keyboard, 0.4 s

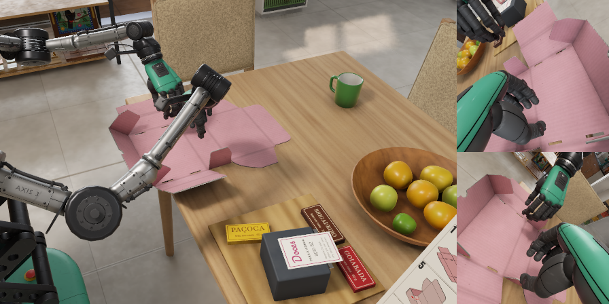R -55 676 870, 10 99 7, -40 -3 92, 28, tips 15 24 124, 21 68 126, 4 68 125, -12 68 122, -28 70 109. L -158 743 1029, 2 100 1, -63 0 78, 28, tips 15 -25 125, 21 -68 125, 4 -69 125, -12 -70 122, -28 -72 109. Base. Camera 1591, 2 65 76, 100 -3 0

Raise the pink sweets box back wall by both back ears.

R> d40 f38 w20 k4 q1 j6 x2 thumb 0 1 0 index 0 0 -1 middle 0 1 -1 L> d34 r11 w58 k1 e7 j2 x3 thumb 0 5 1 index 0 -1 1
